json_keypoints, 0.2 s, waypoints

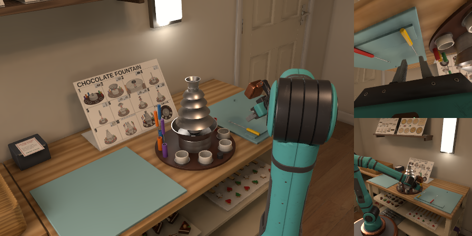R 350 -420 93, 67 -22 -71, 32 95 1, 31. Camera -136 676 729, 56 -69 -47, -79 -61 -5
{"arm": {"points": [269.7, -393.1, 178.7, 341.5, -443.9, 93.0, 357.9, -395.1, 93.4]}}

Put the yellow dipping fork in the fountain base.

{"arm": {"points": [252.4, -399.5, 141.3, 336.8, -445.2, 64.9, 348.5, -395.1, 65.1]}}
